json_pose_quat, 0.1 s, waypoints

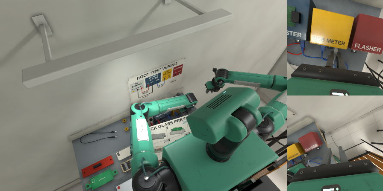R 484 -442 182, 25 -7 -97, -27 -96 0, 25. L 487 -232 50, 21 0 -98, 2 -100 0, 11. Base. Camera -43 288 1108, 59 -24 -77, -43 -90 -5
{"right": {"position": [0.484, -0.442, 0.182], "rotation": [0.017, 0.982, -0.133, 0.130], "gripper": 0.025}, "left": {"position": [0.487, -0.232, 0.050], "rotation": [0.001, 0.994, 0.011, 0.106], "gripper": 0.011}, "base": [0.000, 0.000, 0.000]}

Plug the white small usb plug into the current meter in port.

{"right": {"position": [0.485, -0.442, 0.181]}, "left": {"position": [0.486, -0.231, 0.050], "rotation": [0.001, 0.994, 0.007, 0.107], "gripper": 0.000}, "base": [0.000, 0.000, -0.001]}
